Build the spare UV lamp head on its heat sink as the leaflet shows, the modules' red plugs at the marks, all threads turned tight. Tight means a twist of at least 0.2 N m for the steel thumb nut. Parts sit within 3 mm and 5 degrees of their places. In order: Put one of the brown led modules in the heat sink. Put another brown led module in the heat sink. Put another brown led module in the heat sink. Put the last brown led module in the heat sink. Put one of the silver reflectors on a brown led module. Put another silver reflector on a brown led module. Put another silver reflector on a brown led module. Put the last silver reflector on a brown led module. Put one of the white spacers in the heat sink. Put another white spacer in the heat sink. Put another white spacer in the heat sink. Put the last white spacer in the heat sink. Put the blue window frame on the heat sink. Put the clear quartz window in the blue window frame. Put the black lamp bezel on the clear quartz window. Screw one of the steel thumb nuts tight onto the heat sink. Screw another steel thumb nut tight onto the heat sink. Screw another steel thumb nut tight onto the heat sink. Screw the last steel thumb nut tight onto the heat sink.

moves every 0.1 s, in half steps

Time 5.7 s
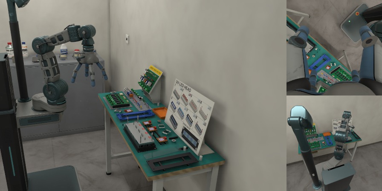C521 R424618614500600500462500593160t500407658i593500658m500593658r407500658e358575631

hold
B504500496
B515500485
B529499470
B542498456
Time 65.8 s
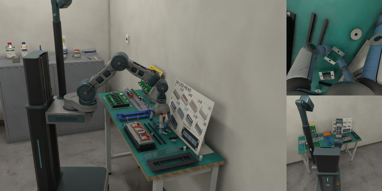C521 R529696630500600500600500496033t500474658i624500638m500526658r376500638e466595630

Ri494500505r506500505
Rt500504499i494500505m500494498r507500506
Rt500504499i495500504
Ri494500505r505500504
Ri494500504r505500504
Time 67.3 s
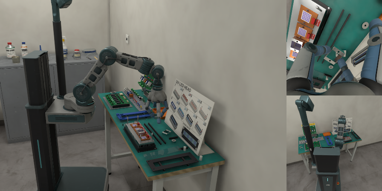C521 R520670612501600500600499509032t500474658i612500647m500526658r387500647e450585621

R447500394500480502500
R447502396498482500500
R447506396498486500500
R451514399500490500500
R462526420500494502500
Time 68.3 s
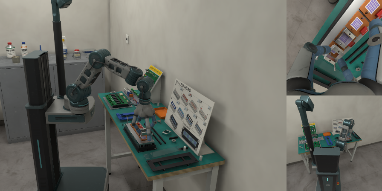C521 R503677578500600500597500525032t500474658i612500647m500526658r387500647e441586606

hold
R500512500500498500500
R500526498500496498500
R500528498
R500522500
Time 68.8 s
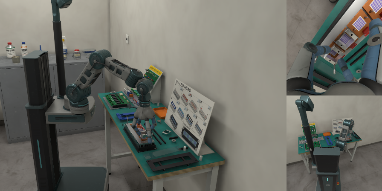C521 R503682578501600500596499526032t500474658i612500647m500526658r387500647e442587605

hold
hold
hold
Rt500502499m500497499
Rt500501500m500501500
R500502500t500498500m500502500
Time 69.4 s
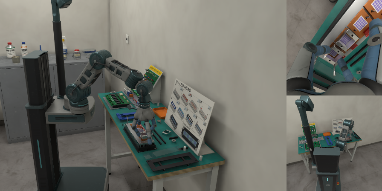C521 R503683578501600500596499526033t500474658i612500647m500525657r387500647e443588605

Rt500496500m500505500
Rt500494499i503500498m500507500r497500498
Ri507500495m500508501r493500494
Ri508500494m500508501r492500493
Ri507500494m500503500r493500494
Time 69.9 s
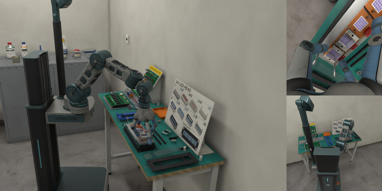C521 R503683578501600500596499526047t500467657i618500643m500533657r382500643e443588605

Ri506500495m500499500r495500496
R500500500m500498500r497500497
R500494500r498500498
R500486500i501500499
R500470500
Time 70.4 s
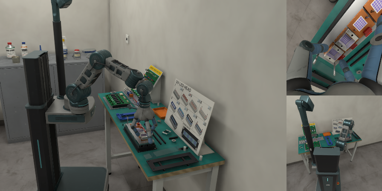C521 R503682578501600500596499526046t500467657i624500638m500533657r377500639e442587605

R500452500e486492504
R498446500e484494502
R498454500
R500470500
R502486502500500502500
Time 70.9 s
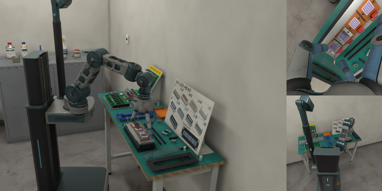C521 R503670578501600500596499526046t500467657i624500638m500532657r376500639e439585607

hold
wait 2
Rt500500501
Rt500492503i496500504m500509503r504500503
Rt500476505i487500511m500529506r513500510
Rt500454503i477500516m500546503r523500515
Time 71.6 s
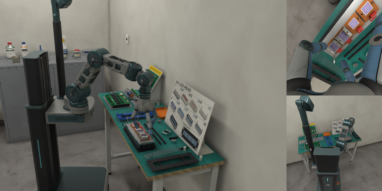C521 R503670578500600500596500526066t500457661i620500642m500542661r381500642e439585607

Rt500452498i474500515m500546498r525500515
Ri481500510m500536494r519500510
Rt500484496r510500505
Rt500494498
hold
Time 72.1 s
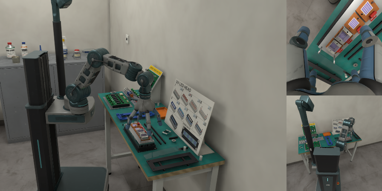C521 R503670578500600500596500526160t500408658i594500657m500592658r406500657e439585607

Rt500505499i493500500m500495500r507500500
R500496500t500512500i488500500m500488500r512500500
R500492500i488500500m500488500r512500500
R502492500t500511500i489500500m500489500r511500500
R502494504t500510500i489500500m500489500r511500500
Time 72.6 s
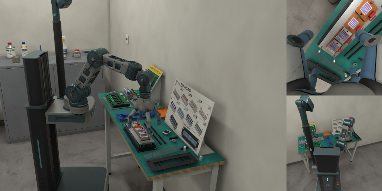C521 R503669578500600500596500526141t500420658i580500658m500580658r420500658e439585607

R507496509t500510500i489500500m500489500r511500500
R512498515500498500500t500510500i489500500m500489500r511500500
R518500518500496500500t500510500i489500500m500490500r511500500
R523500519500494500500t500510500i489500500m500489500r511500500
R525500523500490500500t500510500i489500500m500489500r511500500
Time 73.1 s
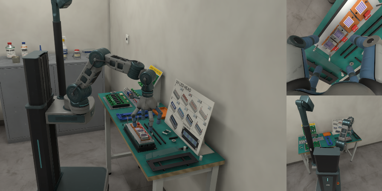C521 R507668582500600500596500529108t500437658i564500658m500564658r436500658e442586608

R527500527500486500500t500511500i489500500m500489500r511500500
R528500529500484500500t500511500i489500500m500489500r512500500
R528500529500482500500t500512500i488500500m500488500r512500500
R525500527500480500500t500513499i488500499m500488499r512500499
R527500527500478500500t500511499i487500499m500487499r512500499
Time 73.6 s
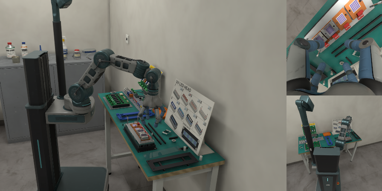C521 R514668589500600500590500543073t500455658i547500658m500547658r453500658e447587611

R527500527500478498500t500506500i494500500m500494500r506500500
R527500527500476498500t500503500i495500500m500495500r505500500
R525498525500476500500t500502500
R525500525500476500500t500506498i491500498m500491498r508500498
R525500525500478500500t500502499i497500499m500497499r503500499
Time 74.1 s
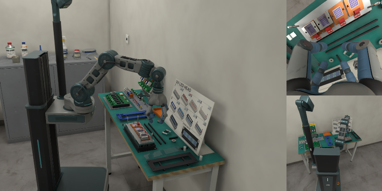C521 R521668596500600500579500562055t500463657i538500657m500538657r462500657e453589614

R525500527500478500500t500499500i501500500m500501500r500500501
R527500527500478500500t500497501i503500501m500503501
R527502527500478500500r498500501
R525502527500478500500
R527502527500480498500
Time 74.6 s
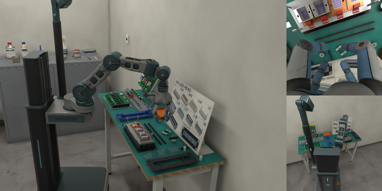C521 R528668603500600500564500576057t500462657i538500657m500538657r462500658e459592617

R527502527500482498500
R527504527500484500500
R525504525500488500500
R523506523500492500500
R518506518500494500500
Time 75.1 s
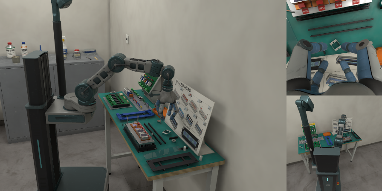C521 R535669609500600500554500584057t500462657i538500657m500538657r462500658e464595621

R514508514
R509510509
R505508505
hold
R500502502
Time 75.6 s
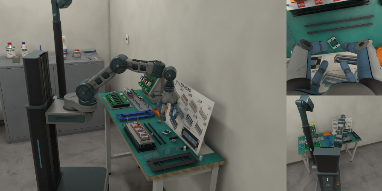C521 R537671612500600500553500585057t500462657i538500657m500538657r462500658e467597622

R500500500
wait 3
R500522500
R500548500
R500578498
R502594498e515530492
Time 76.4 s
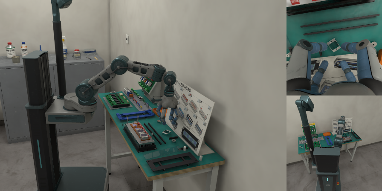C521 R538681612500600500553500585057t500462657i538500657m500538657r462500658e468599622

R500584498e511532491
R500562500
R500538500
R500526500
R500514500
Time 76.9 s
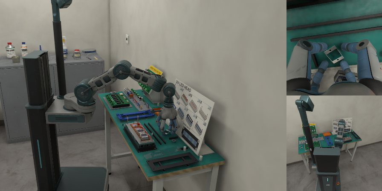C521 R538696611500600500553500585057t500462657i538500657m500538657r462500658e471605620

hold
hold
hold
Rt500504500i495500500m500495500r506500500
hold
Rt500504500i495500500m500495500
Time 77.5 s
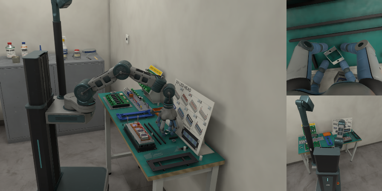C521 R538697611500600500553500585051t500465657i535500657m500535657r466500658e471605620

Rt500504500i495500500m500495500r506500500
Rt500504500i495500500m500495500r505500500
Rt500499500i495500500m500499500r506500500
Rt500499500i495500500r506500500
Ri495500500m500500499r506500500
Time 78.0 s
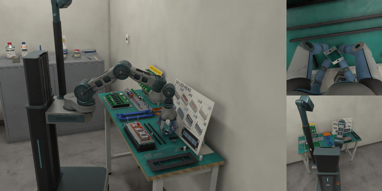C521 R538697611500600500553500585047t500466658i528500657m500533658r473500658e471605620

Ri495500500r501500500
Rt500503499i497500498m500495498r504500498
Rt500504499i496500498m500493498r506500497
R500500500
R500492500r505500498
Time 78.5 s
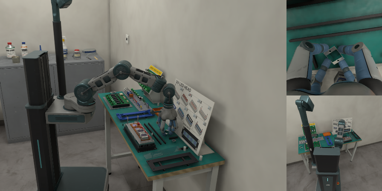C521 R538697611500600500553500585045t500467657i527500657m500531657r475500658e471605620

R500478500m500495499
R498454500500498500500
R494426501500492500500
R482412500500480500500
R462410503498464500500
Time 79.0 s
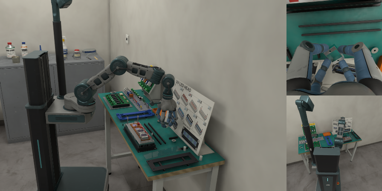C521 R535680611501600500544500590045t500467657i527500657m500532657r474500658e467599621

R440424503498450500500
R424446503500440500500
R414470503500434502500
R410488503500432502500
R406496506500432502500
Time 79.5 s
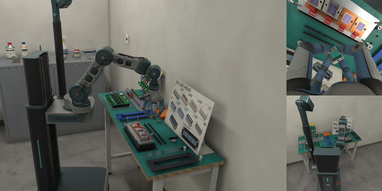C521 R514670613501600500488501599045t500467657i527500657m500532657r474500658e447586620

R404500506500434502500
R400506506500442502500e414476490
R398514506500454502500
R416524502500470502500
R452536502500486502500
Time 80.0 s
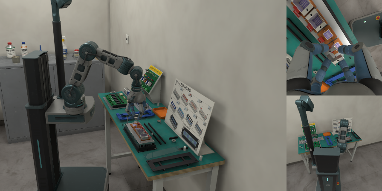C521 R490674614501600500449501586045t500467657i527500657m500532657r474500658e425579618

R482536502
hold
hold
Rm501494498
hold
R500504500
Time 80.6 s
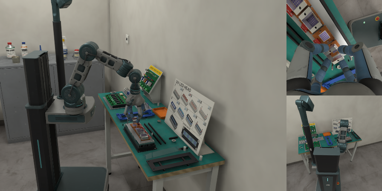C521 R489678615500600500449500586045t500467657i527500657m500531657r474500658e425579618

R500514500500502500500
R502526500500504500500
R502528500
R500522500
R500510500
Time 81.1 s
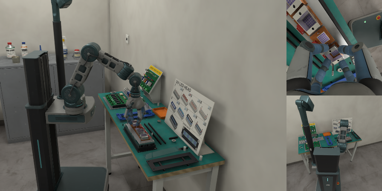C521 R489683615500600500450500587045t500467657i527500657m500531657r475500657e427580618

hold
hold
R500494500
R500482500i497500499m501494498r503500499
R500482500i496500498m501494498
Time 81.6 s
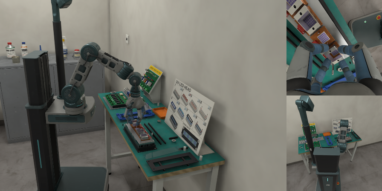C521 R489681615500600500450500587045t500467657i527500657m500531657r474500657e427580618

hold
hold
hold
hold
R500512502
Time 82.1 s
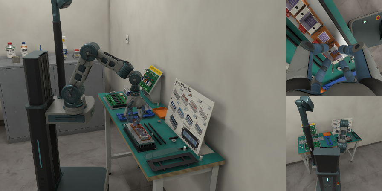C521 R489680615500600500450500587045t500467657i527500657m500531657r474500657e426580618

R500522502
R500518502
R500506502
hold
Rt500503499i497500499m501494498
hold
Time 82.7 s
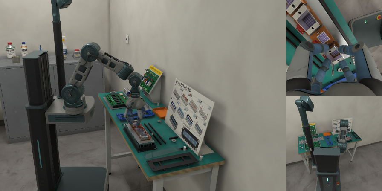C521 R489683615501600500450501587045t500467657i527500657m500531657r475500657e427580618

R500494500
R500472500
R500464502
R500478500
hold
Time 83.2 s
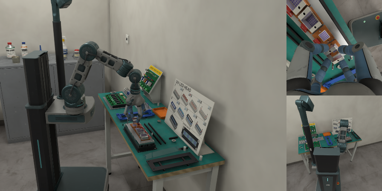C521 R489678615500600500450500587045t500467657i527500657m500531657r474500657e425579619

R500500500
hold
hold
hold
R500512498500502500500
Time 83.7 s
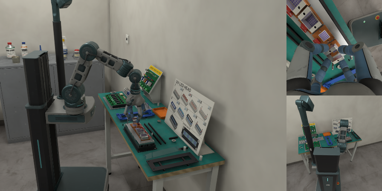C521 R489678615500600500450500587045t500467657i527500657m500531657r474500657e425579619

R500522496
R500524496500502500500
R500520498
hold
R500504502
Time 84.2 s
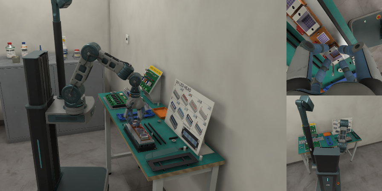C521 R489683614500600500451500587045t500467657i527500657m500531657r475500657e427580618

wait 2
Rt500502499i498500499m500497499r502500499
R500500500t500501500i499500500m500501500r499500500
Rt500498500i502500500m500502500r498500500
Rt500495500i504500500m500504500r496500500
Rt500495500i505500500m500504500r495500500
Rt500498500
